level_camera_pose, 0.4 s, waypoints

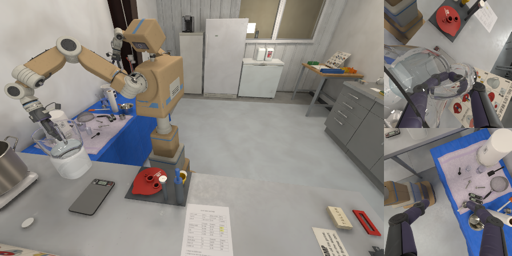R -660 359 1394, -22 92 -32, -83 0 56, 75, tips 0 -46 146, 0 45 147. L -619 444 592, 40 90 -18, 46 -37 -80, 0, tips 0 8 146, 0 -7 146. Base. Camera 807, -1 56 83, 100 1 0
R335590599478592468417500556075t500500500i500500500 L345611398540590482546463420000t500500500i500500500 B500500500

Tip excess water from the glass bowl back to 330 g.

R335590599478592468417500556074 L344608399541589481546461420000t500478487i500531479
